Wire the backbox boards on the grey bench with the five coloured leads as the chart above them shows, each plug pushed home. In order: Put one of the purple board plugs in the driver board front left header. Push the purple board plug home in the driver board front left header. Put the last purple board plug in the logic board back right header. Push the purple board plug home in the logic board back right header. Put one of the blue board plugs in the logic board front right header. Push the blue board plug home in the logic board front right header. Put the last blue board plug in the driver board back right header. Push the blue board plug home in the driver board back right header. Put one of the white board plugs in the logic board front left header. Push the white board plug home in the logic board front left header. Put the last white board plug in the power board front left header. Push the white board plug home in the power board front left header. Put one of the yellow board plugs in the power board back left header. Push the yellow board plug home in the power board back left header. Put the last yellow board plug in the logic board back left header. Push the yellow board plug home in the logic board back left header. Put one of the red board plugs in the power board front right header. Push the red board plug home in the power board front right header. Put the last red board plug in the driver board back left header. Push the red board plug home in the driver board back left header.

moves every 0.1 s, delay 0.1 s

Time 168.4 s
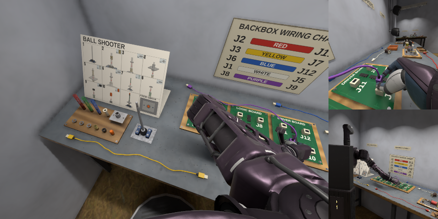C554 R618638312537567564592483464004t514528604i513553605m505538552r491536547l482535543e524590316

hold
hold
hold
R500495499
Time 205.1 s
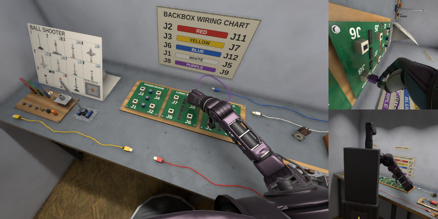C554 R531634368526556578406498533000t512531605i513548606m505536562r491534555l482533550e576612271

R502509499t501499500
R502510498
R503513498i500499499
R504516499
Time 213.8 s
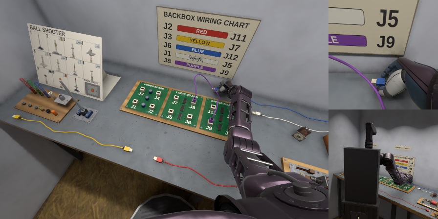C554 R567648394455579542563495578014t513521604i513558605m505537562r491534556l482533550e552612293

Rt500503500i500496500
Rt500503500i500496500
Rt499503500i500496500
Rt499503500i500496500
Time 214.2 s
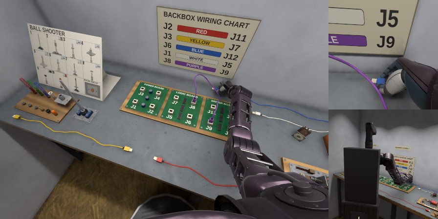C554 R567648394455579542563495578007t513525604i513553605m505537562r491534556l482533550e552612293

Rt500502499
Rt501512496i502488496m500500498r500500498l500500498
Rt502520493i504480492m500500497
R500496498t502522492i504478491r500500497l501500498
R502491495m500500497l501500498
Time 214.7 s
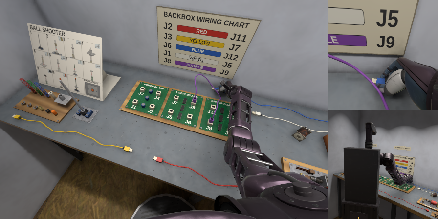C554 R567648394455579542563495578004t513527604i516551605m505537560r491534554l482533549e552612293

R511488490r500500498
R524488485t503522492m500500497r500500498l500500498
R536489481i503479491r500500498l500500498
R544489478
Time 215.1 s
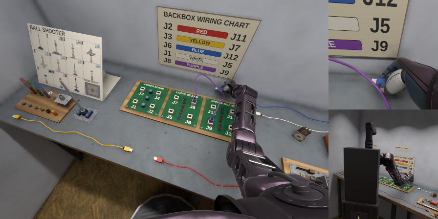C554 R572644391455579542563495578004t512527604i514551605m505537558r491534552l482533547e555613291

R542489479t503523491m500500498r500500498l500501498
R534490483
R521494489i503478490m500500498r500501498l500501498
R509497495
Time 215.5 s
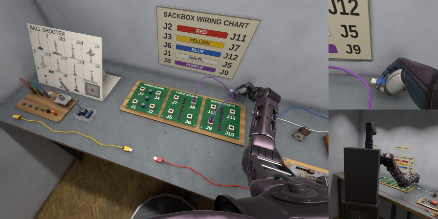C554 R588641383455579542563495578004t512527604i514551605m506537555r491534550l482534544e564612286

hold
Rm500501498r500501499l500501499
hold
hold
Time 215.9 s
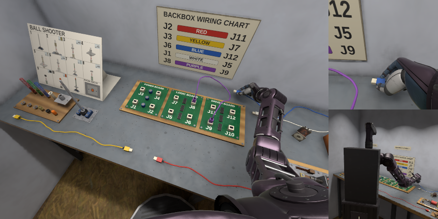C554 R590640382455579542563495578004t512527604i514551605m506537554r492535548l482535543e566611285

hold
R499488500501499498500
R499475499502497495500e502499500
R498461498503494492500
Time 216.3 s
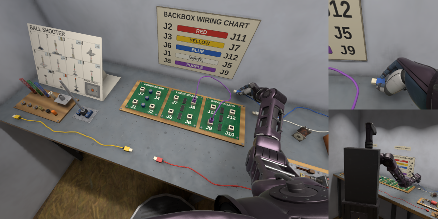C554 R590638382456579542562493578004t512527604i514551605m506538552r492535548l481535543e566611285

R495456497504492490500
R490460495505490487500
R484471492506489486500
R479481490506488485500
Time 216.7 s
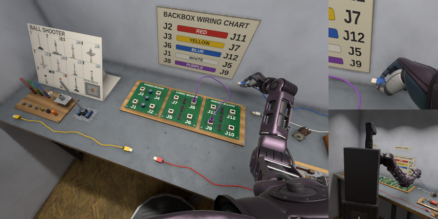C554 R589624381462583542553482583004t512527604i514551605m506538552r492535548l481535543e568611284

R477488489506488486500
R476492488506488486500
R475495487506488486500
R475496487506488485500
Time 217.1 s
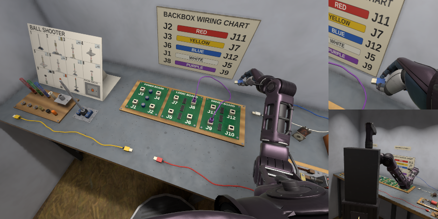C554 R581618377473586543534467588004t512527604i514551605m506538552r492535548l481535543e569613277

R474497487506488485500
R474497487506488485500
R474497487506489486500
R473496486506489486500
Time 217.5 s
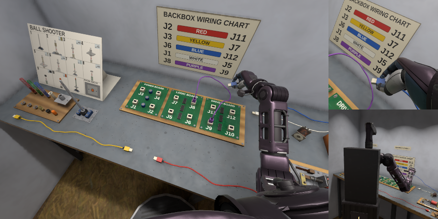C554 R571617372484587546511455589004t512527604i513551605m506538552r492535548l481535543e570616271

R473497486506488486500
R473497486506488485500
R473498486506488485500
R473498486506489486500e502502488
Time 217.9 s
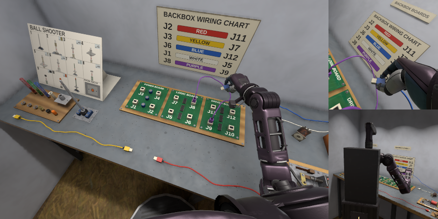C554 R561616367494585552487448584004t512527604i513551605m506538552r492535548l481535543e571617264

R473498486506489486500e502502489
R473498485506488486500e503500490
R472498484506488485500e505498490
R472499484505488485500
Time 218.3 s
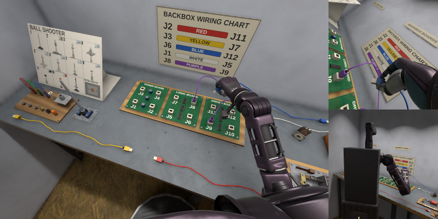C554 R551615362502581558463446576004t512527604i513551605m506538552r492535548l481535543e572618260

R472499485505489485500
R472500485506488485500
R472500484506488486500
R472501483506488486500t502522491r500501499
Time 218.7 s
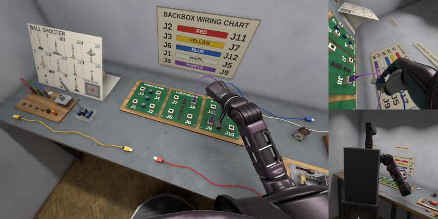C554 R540614356509575565441451565004t512527604i513551605m506538552r492535548l481535543e573617257

R473502484506489486500
R474507484506489485500
R476511485506489485500
R480518488505489487500
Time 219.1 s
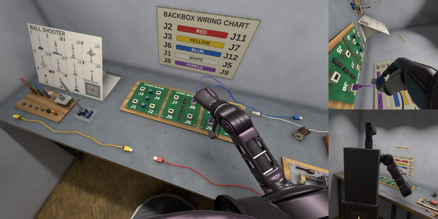C554 R528616349513566574421462548004t512527604i513551605m506538552r492536547l481535542e575617254

R485524491504490488500
R492527495503493491500
R497528498503495493500
R499527499502496495500
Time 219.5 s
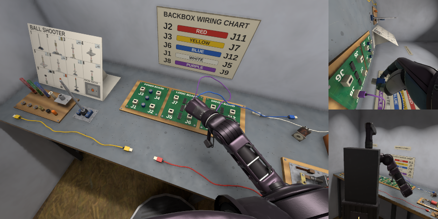C554 R523624347514560578412472537004t512527604i513551605m506538552r492536547l481535542e576616252

R499525499501497496500
R499515500501498497500
R499507500
hold
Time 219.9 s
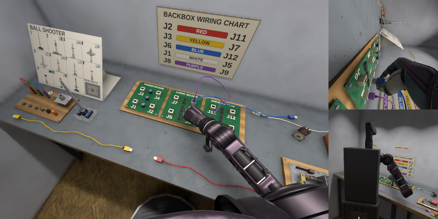C554 R523633346514558580409476533004t512527604i513551605m506538552r492536547l481535542e576616250

hold
hold
hold
hold
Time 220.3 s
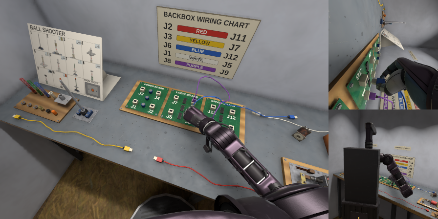C554 R523633346514558581408477533004t512527604i513551605m506538552r492536547l481535542e576616250

R499500501
hold
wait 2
R499501501
R498504501500499500500
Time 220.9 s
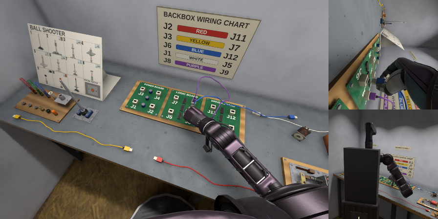C554 R523634347514558581408477533004t512527604i513551605m506538552r492536547l481535542e576616250

R498505501
R499506501500499499500
R499505501
R499504500
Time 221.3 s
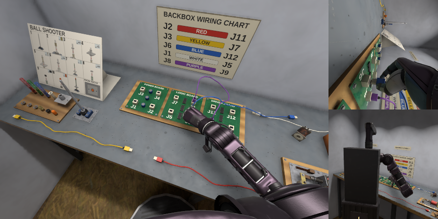C554 R523636347513558581408477531004t512527604i513551605m506538552r492536547l481535542e576616251

R499504500
R499504500500502500500
R498503500500503500500
R499503499500499500500
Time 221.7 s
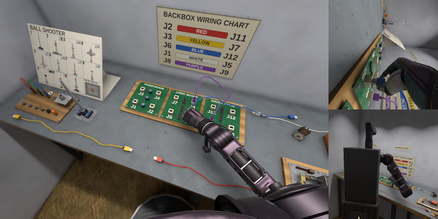C554 R523637347515557581409477533004t511527604i513551605m506538552r492536547l481535542e574617250

R500504500500496500500
R500504501500500500500
R499505501499505500500
R499505500499502500500
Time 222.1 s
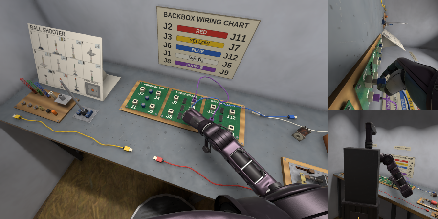C554 R523637347514557581408476532004t510528604i513551605m506538552r492536547l481535542e576616251

R501506501499496500500
R501507501499498499500
R501507501499503499500
R499500501500500500500
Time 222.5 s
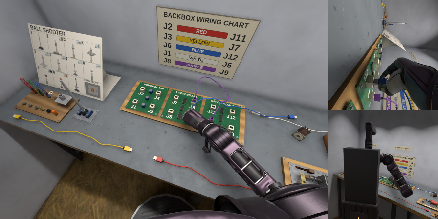C554 R523638347514557581408476532003t508528603i513551605m506538552r492536547l481535542e574617250

hold
Rt508521492
hold
hold
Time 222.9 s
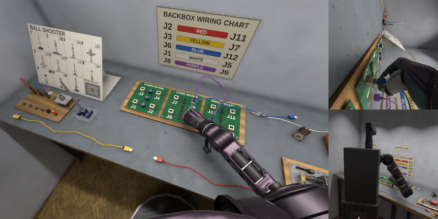C554 R523638347512557582408476531004t509528604i514551605m506538552r492536547l481535542e576616250

hold
R499499501
R499495501
R499493501
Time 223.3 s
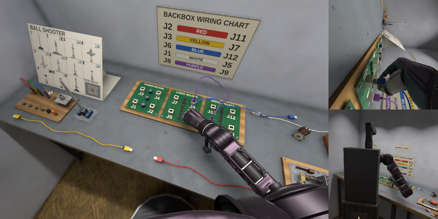C554 R523637347513557581408476531004t510528604i514551605m506538552r492536547l481535542e576616250

R499492500
hold
hold
R499499500
